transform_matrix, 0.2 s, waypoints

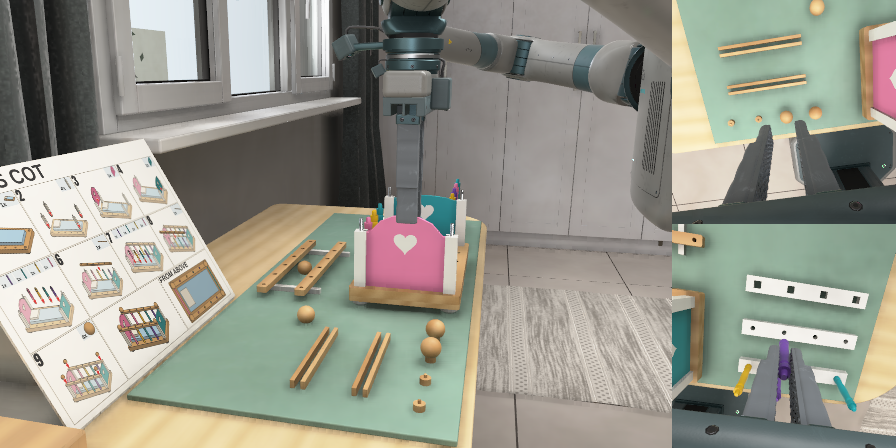R 515 -357 178, 0 0 -100, 1 -100 0, 12. L 442 255 207, 0 0 -100, 0 -100 0, 26. Base. Camera 343 985 374, 25 -94 -24, -97 -25 0
right matrix: 1.000 0.006 0.000 0.515 0.006 -1.000 -0.003 -0.357 0.000 0.003 -1.000 0.178; gripper: 0.012
left matrix: 1.000 0.002 -0.001 0.442 0.002 -1.000 0.002 0.255 -0.001 -0.002 -1.000 0.207; gripper: 0.026
base: 0.000 0.000 0.000

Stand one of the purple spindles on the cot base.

right matrix: 1.000 0.007 -0.001 0.524 0.007 -1.000 0.000 -0.280 -0.001 0.000 -1.000 0.207; gripper: 0.000
left matrix: 1.000 0.002 -0.001 0.442 0.002 -1.000 0.000 0.256 -0.001 0.000 -1.000 0.206
